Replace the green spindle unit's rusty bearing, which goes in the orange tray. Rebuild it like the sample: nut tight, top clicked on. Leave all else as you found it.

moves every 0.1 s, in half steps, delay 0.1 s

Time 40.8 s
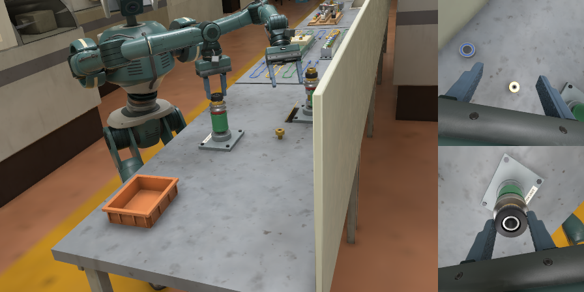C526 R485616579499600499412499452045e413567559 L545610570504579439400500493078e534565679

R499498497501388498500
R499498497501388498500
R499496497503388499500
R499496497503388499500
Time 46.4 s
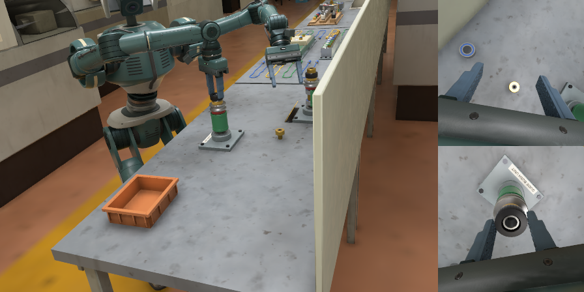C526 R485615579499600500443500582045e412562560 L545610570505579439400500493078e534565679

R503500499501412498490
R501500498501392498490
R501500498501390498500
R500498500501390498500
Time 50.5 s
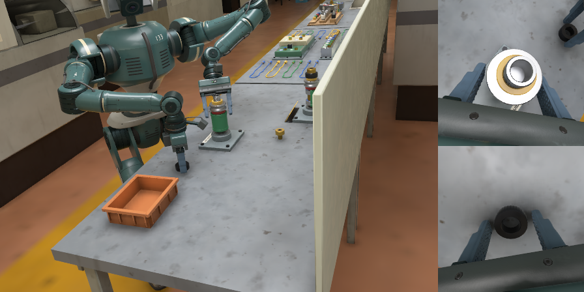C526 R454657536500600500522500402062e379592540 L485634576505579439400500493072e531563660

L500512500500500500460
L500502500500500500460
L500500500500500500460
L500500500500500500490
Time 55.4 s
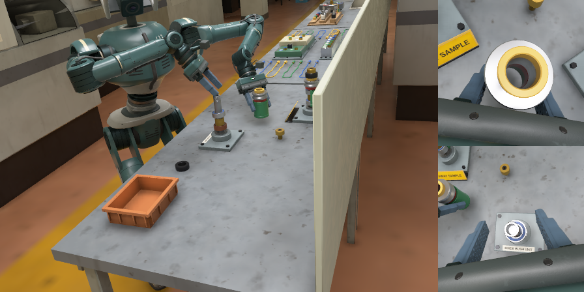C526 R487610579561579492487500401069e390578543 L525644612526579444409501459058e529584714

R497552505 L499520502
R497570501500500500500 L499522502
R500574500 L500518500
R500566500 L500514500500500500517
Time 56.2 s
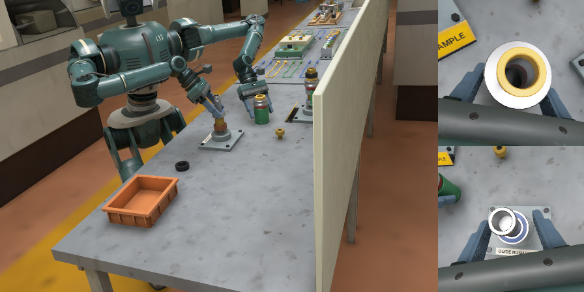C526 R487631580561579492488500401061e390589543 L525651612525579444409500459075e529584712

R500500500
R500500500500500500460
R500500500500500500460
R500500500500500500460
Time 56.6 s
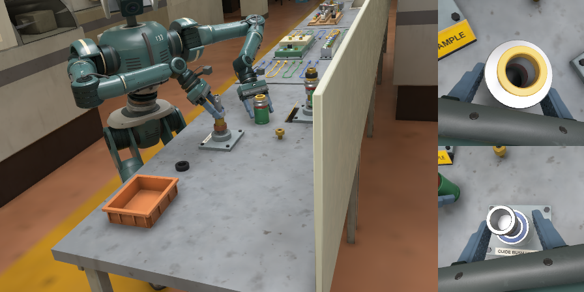C526 R487631580561579492488500401056e390590543 L525651612525579444409500459075e529584712

R500500500500500500460
R500500500500500500490
R500500500500500500490
R500500500500500500490
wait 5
R500494500
R500486500
R500474500
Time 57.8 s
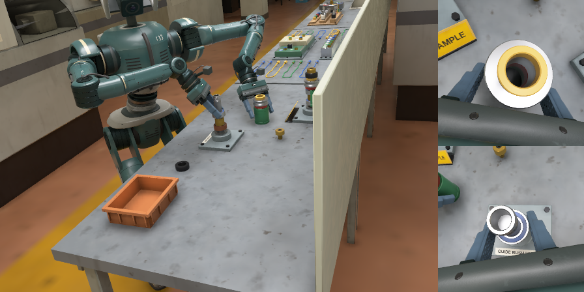C526 R487631580561579493488500401046e390590543 L525651612525579444409500459075e529584712

R500460500
R500454500
R500454500e501470498
R500454500 Le502504501
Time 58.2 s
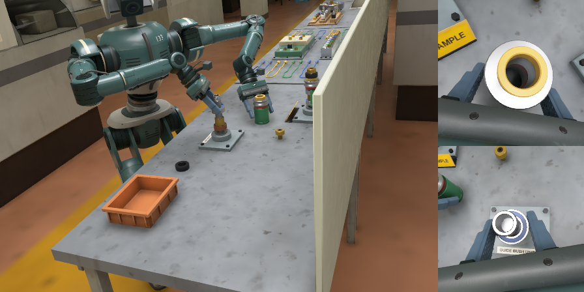C526 R487626580561579493488500401046e390587543 L525651612525579444409500459075e529584712

R500444500
R491430495
R476424486500496500500
R450450471500494500500
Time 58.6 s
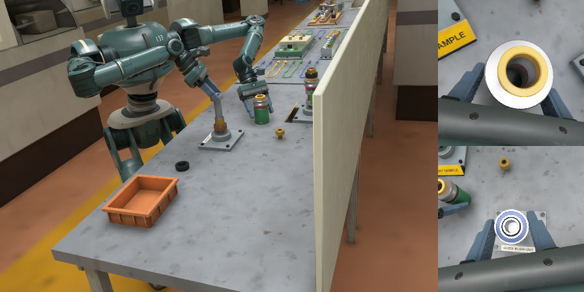C526 R486614580561579493488500401046e390580543 L525651612525579444409500459075e529585713

R426496460500490500500e416506478
R421540457500488500500e401528476 Le501500498
R422562458500486500500e398540486
R431576463501484503500e403544493
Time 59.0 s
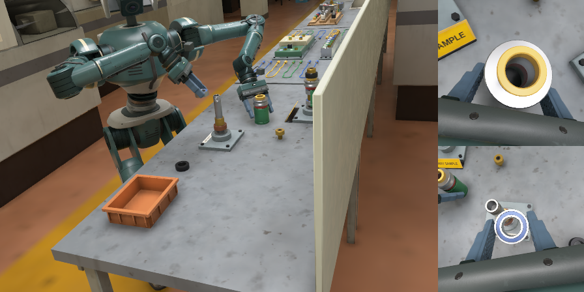C526 R473611572562579496494499400046e374580539 L525651612525579444409500459075e529584712

R440586468501482503500
R450596474499484502500
R462600481500486500500
R471602486500486500500
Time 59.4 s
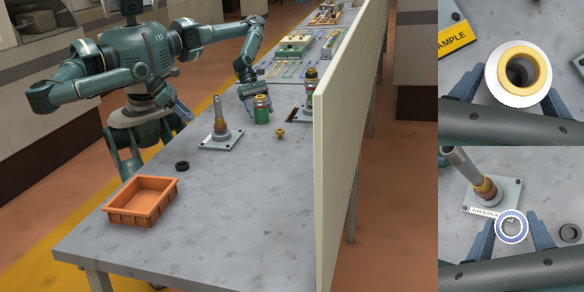C526 R460629565561579504507500400046e356590539 L525651612525579444409500459075e529585713

R480602491500488500500
R487590495499492502500
R494570499499494502500e497524505
R497548501e501514503
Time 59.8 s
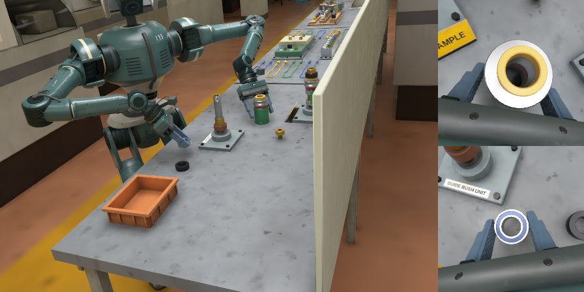C526 R456649563561579509515500401046e349600541 L525651612525579444409500459075e529585712

R500528500
R499516502500500500517
hold
hold
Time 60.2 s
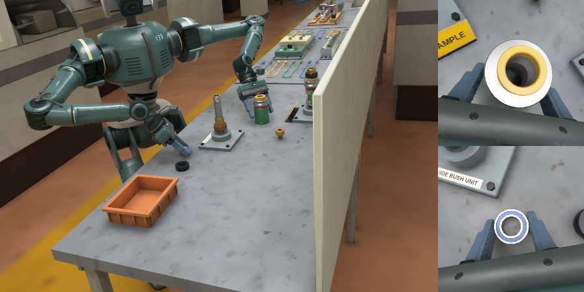C526 R455656563561579510517499401048e349602542 L525651612525579444409500459075e529585712

hold
L500500500
hold
hold
hold
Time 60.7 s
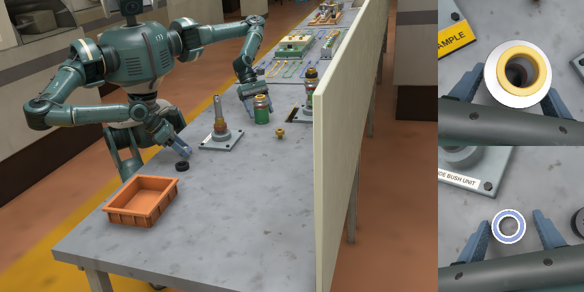C526 R456656562561578509516499401062e349602542 L525651612525579444409500459075e529585712

hold
R501496507 L500486500
R501480507501500503491 L500470500
R502444504500504500500 L500446500
R505416503500506500500 L500426500
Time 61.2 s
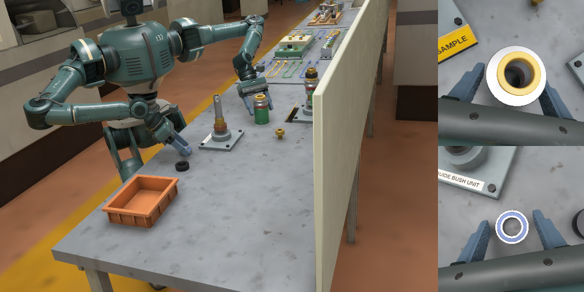C526 R456653564560579510516500401057e349602542 L525646612525579444409500459075e529585713

R513402505500510500500e515458490 L500416500
R523398508500512500500e527452488 L506418494
R533400514500514500500e545454489 L528442470500496500500
R543404522500516500500e559452490 L553470443500492500500
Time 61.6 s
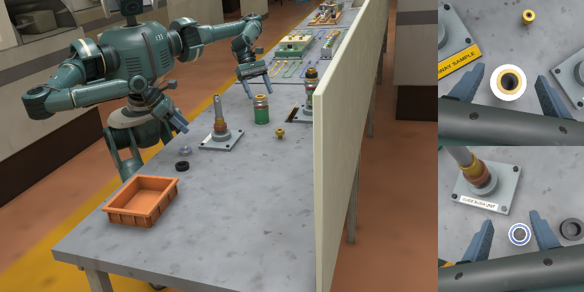C526 R459632565561579505509500400053e352593540 L526629611526579444409500458075e528583716

R556412527501516498500 L568494424500490500500
R566422533500516500500 L573508420500488500500
R574436540500516500500 L571516423500488500500
R578450544500514500500 L571520423498486499500
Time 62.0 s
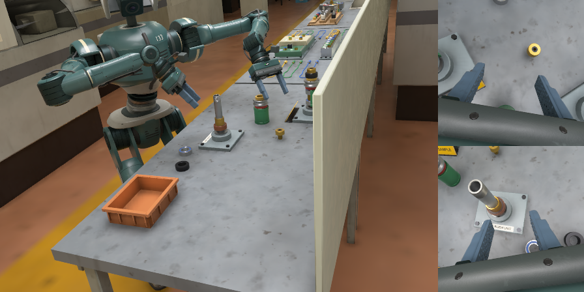C526 R471614571561579497497499400053e368584538 L540628595529579446413500452075e533578701

R578478542501512498500 L571524423499486497500e513488413
R569508537501508498494 L571526423501484498500e508492413
R540548523500504500500 L574528422500484500500e503502405
R514578508 L574532422498486499500e498510407
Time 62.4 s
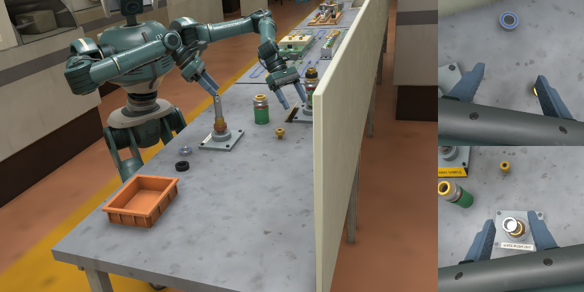C526 R486612579561579493489500401047e389579543 L555633578535579450418500442075e536576682

R500588500 L571532423499486497500e491514406
R497588498 L569532427501486498500e484518406
R498578499498500499500 L565534429500488500500e478526405
R498566499 L562534436498492499500
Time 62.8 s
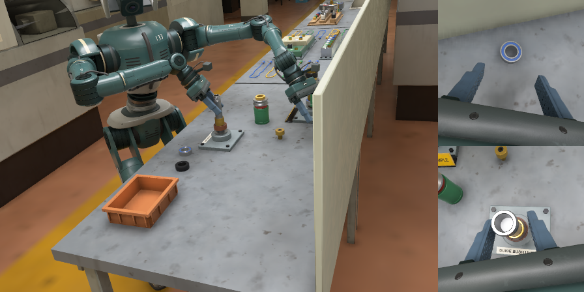C526 R487630580561579493489500401047e390588543 L570640562540579454424500434075e534578662

R500544500 L544532454499494497500
R498528499500500500460 L527528472
R499514502500500500460 L514522487
R500504500500500500460 L506518497
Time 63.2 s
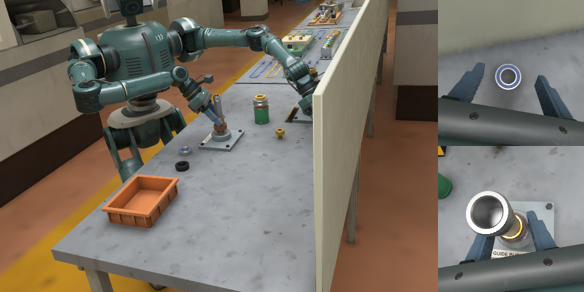C526 R487639580561579493489499401042e390594543 L578646553542579455427500432075e529585647

R500500500500500500463
hold
hold
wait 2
L502502501
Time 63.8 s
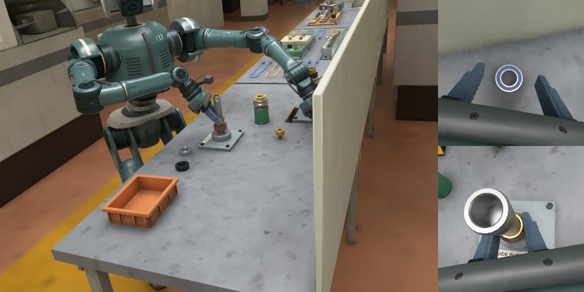C526 R487639580561579493489500401031e390594543 L578648553542579455427500432075e528586646

hold
hold
hold
R500486500 L502508497500500500491
R500470500 L504520493500500500487
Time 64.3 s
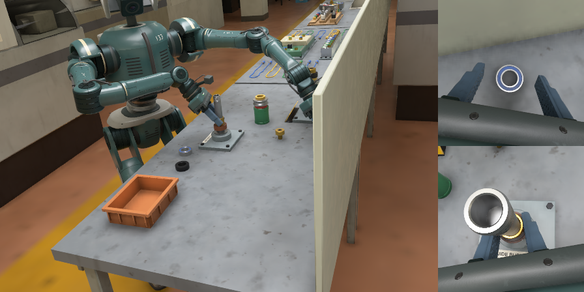C526 R487639580561579493489500401031e390594543 L578648553542579455427500432075e528586646

R500446500 L503532490
R500428500e502452497 L502536492
R502416501 L501532498e493516487
R502412501500500500500 L500522500500500500460
